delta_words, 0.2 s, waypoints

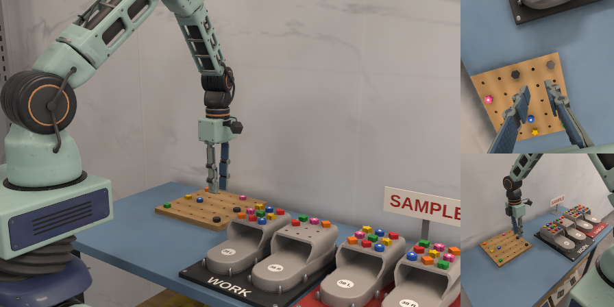R -35 432 1343, 0 100 -2, -61 -1 -79, 32. Base. Camera 536, 0 25 97, 100 1 0

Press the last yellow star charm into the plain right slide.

R left 31 down 12 away 45 tipaway 0 B500500500
